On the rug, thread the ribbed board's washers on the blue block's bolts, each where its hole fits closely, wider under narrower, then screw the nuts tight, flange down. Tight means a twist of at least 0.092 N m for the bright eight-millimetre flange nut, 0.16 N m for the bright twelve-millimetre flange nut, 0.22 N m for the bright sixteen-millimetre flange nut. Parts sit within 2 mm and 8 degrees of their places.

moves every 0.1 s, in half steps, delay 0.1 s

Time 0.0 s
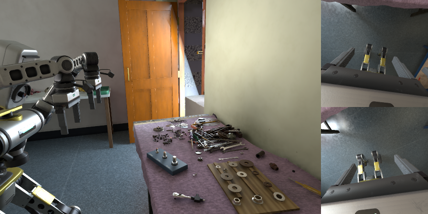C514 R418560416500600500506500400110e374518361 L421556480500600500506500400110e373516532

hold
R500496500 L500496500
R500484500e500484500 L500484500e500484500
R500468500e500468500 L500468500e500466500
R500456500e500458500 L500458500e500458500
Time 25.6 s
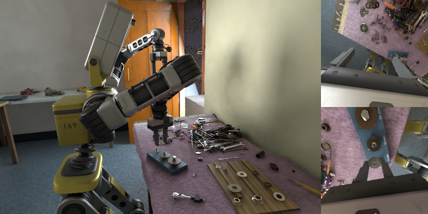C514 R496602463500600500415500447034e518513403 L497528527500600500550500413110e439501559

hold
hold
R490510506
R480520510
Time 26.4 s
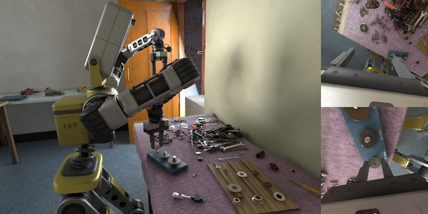C514 R492606465500600500415500447034e518515408 L497528527500600500550500413110e439501559

R500514500
R498516501e497500510
R500518500e498502512
R500520500
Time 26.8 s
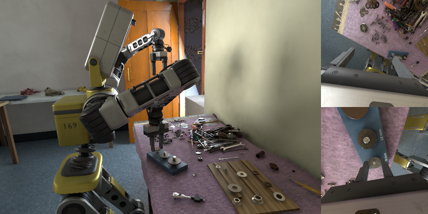C514 R492610465500600500415500447034e518516410 L497528527500600500550500413110e439501559

R500514500
hold
hold
R499500498500500500510
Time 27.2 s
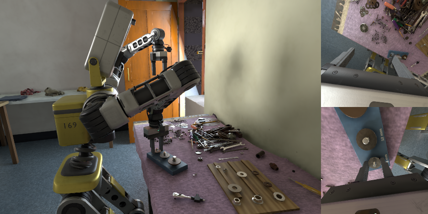C514 R492612465500600500415500447034e519518411 L497528527500600500550500413110e439501559

R500500500500500500509
R500496500
R500478500
R503456497500500500512
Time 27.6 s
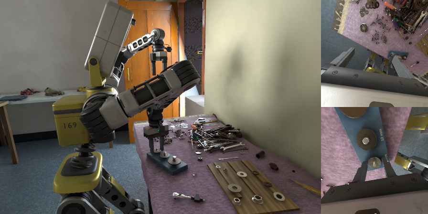C514 R492611465500600500415500447043e519517411 L497528527500600500550500413110e439501559

R518442482
R539442463
R557462444
R568484433
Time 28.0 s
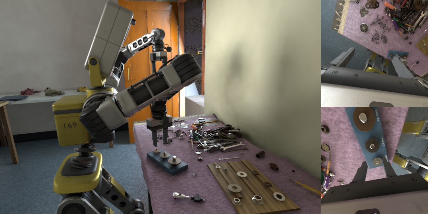C514 R498599459500600500415500447043e518512401 L497528527500600500550500413110e439501559

R572496428
R574498427e494508412
R574500427e488510418
R573500429e486514424
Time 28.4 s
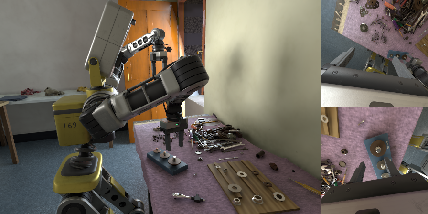C514 R514598443499600500415500447055e518514380 L497528527500600500550500413110e439501559

R573500429e486518428
R575500429e484518433
R574502427e482518440
R572500428e482518449
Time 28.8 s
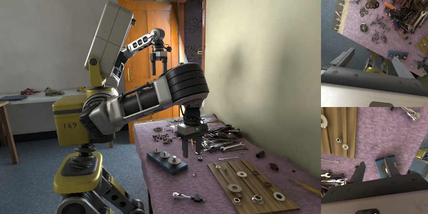C514 R530598427500600500415500447055e515517363 L497528527500600500550500413110e439501559

R573500429e482516456
R573500429
R573502429e490530465
R571508430e494538470
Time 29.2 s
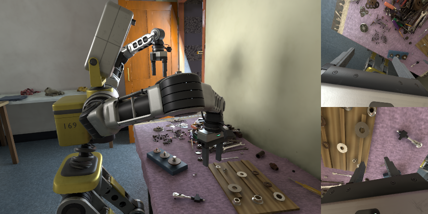C514 R544598413499600500415500447055e511522353 L497528527500600500550500413110e439501559

R565526437
R554542448
R534546467
R516542485
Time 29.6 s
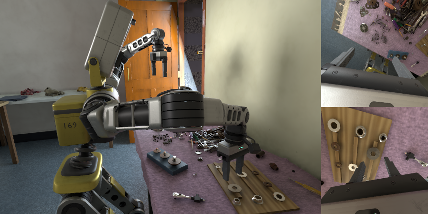C514 R559605398499600500415499447055e511529349 L497528527500600500550500413110e439501559

R505524496
hold
hold
hold
R501500502
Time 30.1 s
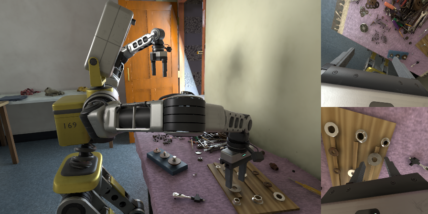C514 R560609397500600500415500447055e512532349 L497528527500600500550500413110e439501559

R501508502
R500520500
R499526498
R499524498
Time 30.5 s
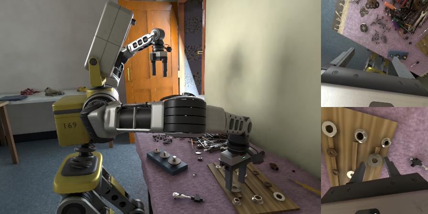C514 R560612397500600500415500447055e512533349 L497528527500600500550500413110e439501559

R500514500
R500506500
hold
R500500500500500500460
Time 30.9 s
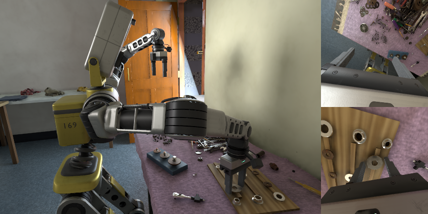C514 R560615397500600500415500447055e513534350 L497528527500600500550500413110e439501559

R500500500500500500460
R500500500500500500460
R500500500500500500490
R500496500500500500490
R498476501500500500490
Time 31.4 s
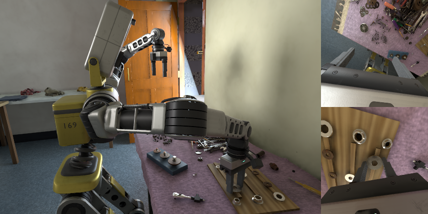C514 R560615397500600500415500447044e513534350 L497528527500600500550500413110e439501559

R497452503
R483434516e486468493
R465430530e485460495
R442448548
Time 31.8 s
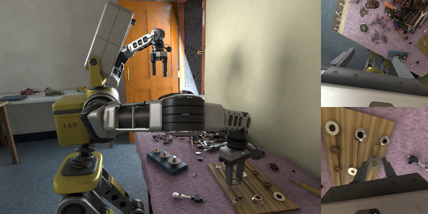C514 R560608398500600500415500447044e511530348 L497528527500600500550500413110e439501559

R425474561
R419492567
R419498567
R418500568
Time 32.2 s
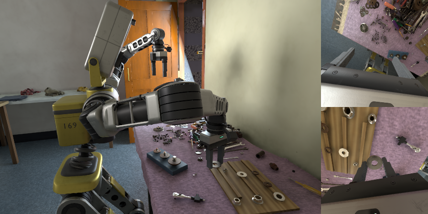C514 R544598411500600500415500447044e510525350 L497528527500600500550500413110e439501559

R417500566e516478539
R421502565e519476546
R425504561e520482550
R442508548
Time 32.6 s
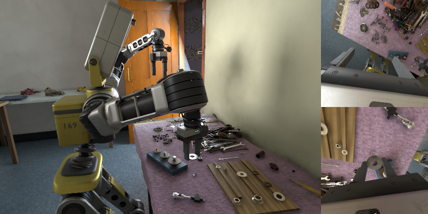C514 R526598426500600499415500447044e514520359 L497528527500600500550500413110e439501559

R461512531
R481508516
hold
hold
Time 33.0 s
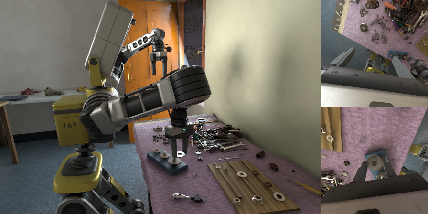C514 R516600433500600500415500447044e517519366 L497528527500600500550500413110e439501559

hold
R487506512
R477514522
R477514522
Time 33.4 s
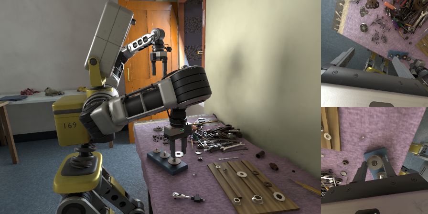C514 R514601435500600500415500447044e518519367 L497528527500600500550500413110e439501559

R483512516
R490512506
R496512502
R500514500
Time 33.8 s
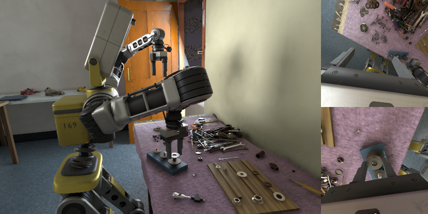C514 R511604438500600500415500447044e519520372 L497528527500600500550500413110e439501559

R500516500
R500520500
R500522500
R500514500
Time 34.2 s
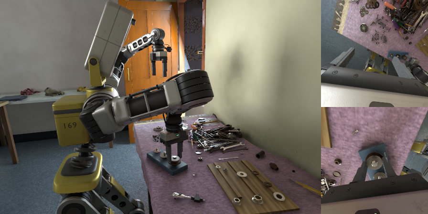C514 R511608438500600500415500447044e520522373 L497528527500600500550500413110e439501559

hold
R500502500
hold
R500502500500500500510
R500502500500500500509
hold
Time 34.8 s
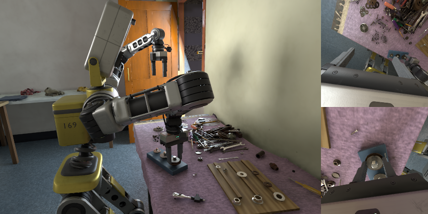C514 R511609438500600500415500447044e521523374 L497528527500600500550500413110e439501559

hold
R500498500
R500478500e492482497
R506456498500500500494
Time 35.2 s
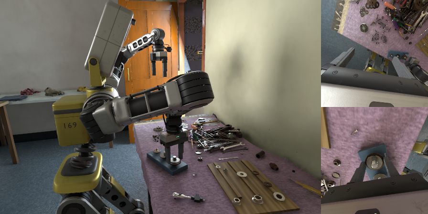C514 R511609438500600500415500447053e521523374 L497528527500600500550500413110e439501559

R534450488
R567458479
R588476473
R597492469
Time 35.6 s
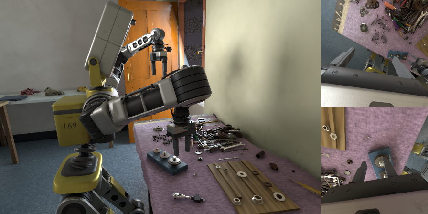C514 R521599435500600500415500447047e518519368 L497528527500600500550500413110e439501559

R600500466
R600500466e501512491
R600500466e504512498
R601500467e509518505
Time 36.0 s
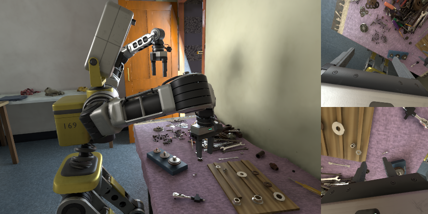C514 R544598427500600500415500447047e517523363 L497528527500600500550500413110e439501559

R599504468e512520513
R597508469e512518519
R590524472
R576540475
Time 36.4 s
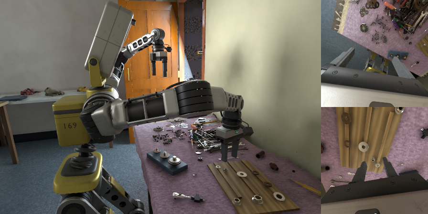C514 R565600420499600500415500447047e520527366 L497528527500600500550500413110e439501559

R550546484
R522544495
R505526502
R500508500
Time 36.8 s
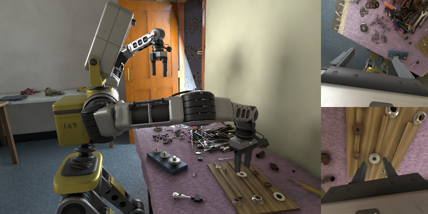C514 R574609417499600500415499447047e523534371 L497528527500600500550500413110e439501559

R500500500
hold
R500502500
R500514500
R499526498
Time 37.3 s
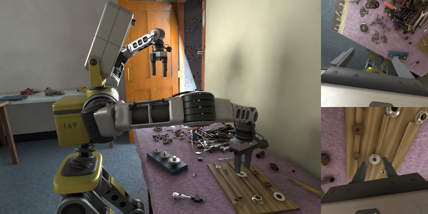C514 R574609417500600500415500447047e523535371 L497528527500600500550500413110e439501559

R500526500
R500520500
R500510500
hold
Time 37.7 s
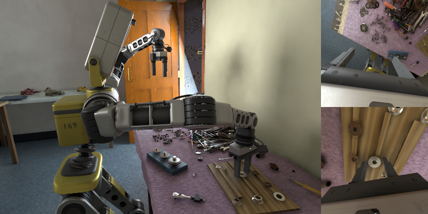C514 R574614417500600500415500447047e523537371 L497528527500600500550500413110e439501559

hold
R500500500500500500460
R500500500500500500460
R500500500500500500463
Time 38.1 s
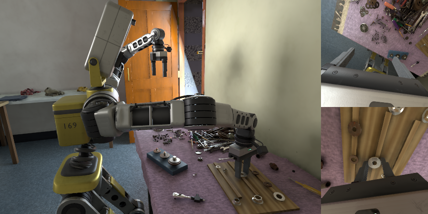C514 R574615417500600500415500447035e523537371 L497528527500600500550500413110e439501559

hold
R500488500
R500466500
R489444505
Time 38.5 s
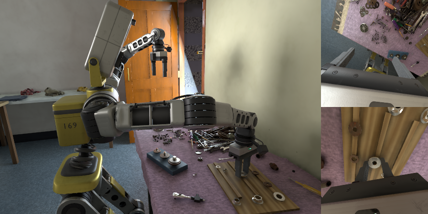C514 R574613417500600500415500447035e523537371 L497528527500600500550500413110e439501559

R471430514
R450436525
R428460536e486460486
R413482542e487466490
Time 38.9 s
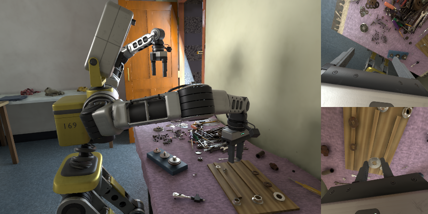C514 R568601420500600500415500447035e521530368 L497528527500600500550500413110e439501559

R408494544
R406500545
R406500545
R408500544
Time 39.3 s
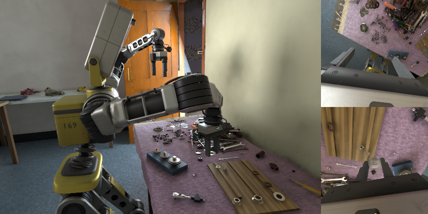C514 R546598431500600500415500447035e519524367 L497528527500600500550500413110e439501559

R408500544e502482525
R408500544e502478532
R408500544e503480540
R410502543e504482546
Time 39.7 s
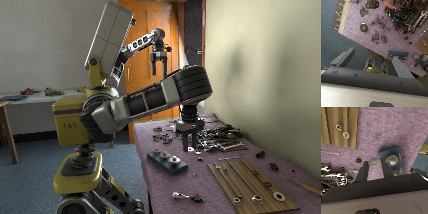C514 R525598441500600500415500447035e519519372 L497528527500600500550500413110e439501559

R413506542
R427510534
R450518525
R471516514
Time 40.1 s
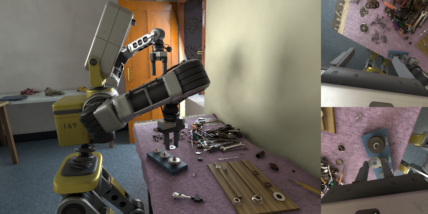C514 R508600449500600500415500447035e520516383 L497528527500600500550500413110e439501559

R489508505
hold
hold
R488508507
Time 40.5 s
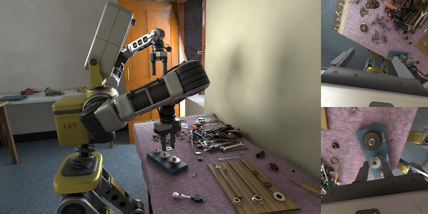C514 R505602450500600500415500447035e521517386 L497528527500600500550500413110e439501559

R476518514
R477518512
R490514506
R496512502
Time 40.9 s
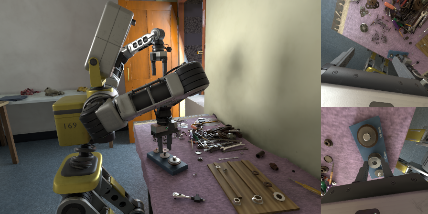C514 R501605452500600500415500447035e521518390 L497528527500600500550500413110e439501559

R500514500
R500520500
R500524500
R500516500
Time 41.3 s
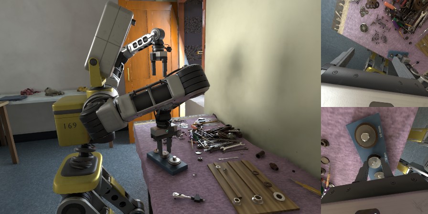C514 R501608452500600500415500447035e522520392 L497528527500600500550500413110e439501559

hold
hold
R500502500
R500502500500500500510
R500502500500500500509
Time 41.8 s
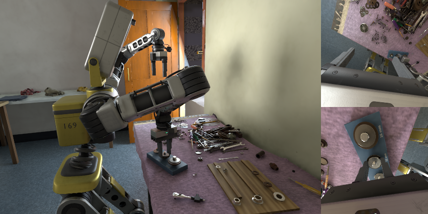C514 R501610452500600500415500447035e522521392 L497528527500600500550500413110e439501559

hold
hold
R500488500
R500466500e491476493
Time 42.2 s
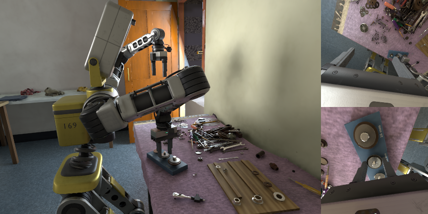C514 R501610452500600500415500447044e522521392 L497528527500600500550500413110e439501559

R516450491500500500494
R546448475
R574462459500502500500
R586482452500504500500
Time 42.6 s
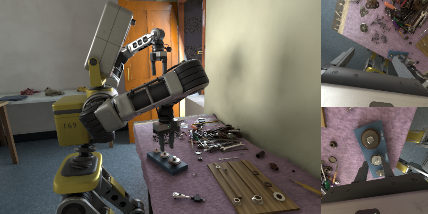C514 R506601450500600500415500447038e520516386 L497528528500600500550500413110e439501559

R591494448500504500500
R595500446500504500500
R595500446e492516454
R593500447499502498500e493512466
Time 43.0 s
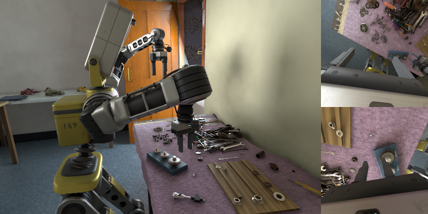C514 R526598438500600500414500449038e519520370 L497528527500600500550500413110e439501559

R593500447499504498500e495516472
R594500449e498518479
R594500449500502500500e500514489
R593500447500502500500e502514495
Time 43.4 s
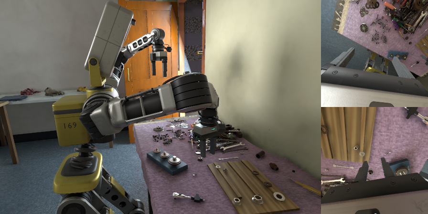C514 R546598427500600500413500451038e517523364 L497528527500600500550500413110e439501559

R593500447499504498500e507520501
R594500449e511520511
R594502449499502498500
R594504449499502498500
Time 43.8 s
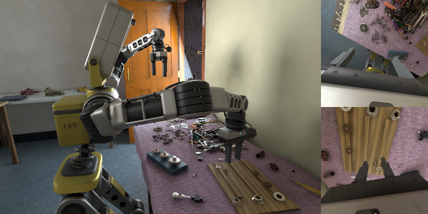C514 R567598415500600500412500453038e519527364 L497528527500600500550500413110e439501559

R588514451499504498500
R581532456
R561544469
R533548485
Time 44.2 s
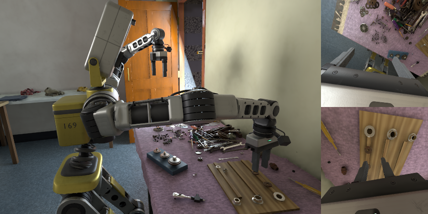C514 R587602404500600500410500455038e523535372 L497528527500600500550500413110e439501559

R513536495499502498500
R504516500
hold
R501500502500500500500
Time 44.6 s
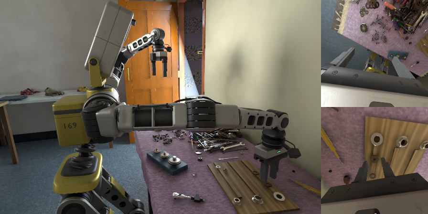C514 R591609401500600500410500456038e525541376 L497528527500600500550500413110e439501559

R500500500
hold
R500506500
R500520500
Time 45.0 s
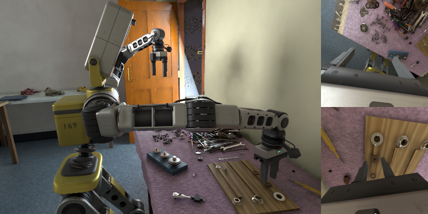C514 R591609401500600500410500456038e525541376 L497528527500600500550500413110e439501559

R499528498
R499524498
R500514500
hold
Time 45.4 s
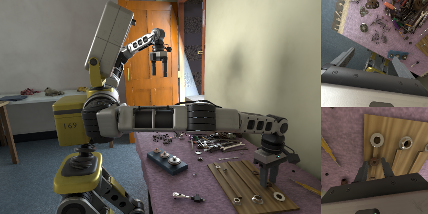C514 R591614401500600500410500456038e525543376 L497528527500600500550500413110e439501559

hold
R500500500500500500463
hold
hold
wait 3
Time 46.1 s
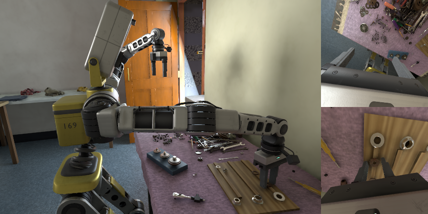C514 R591615401500600500410500456035e525544376 L497528527500600500550500413110e439501559

hold
hold
R500496500
R500476500
R496452502
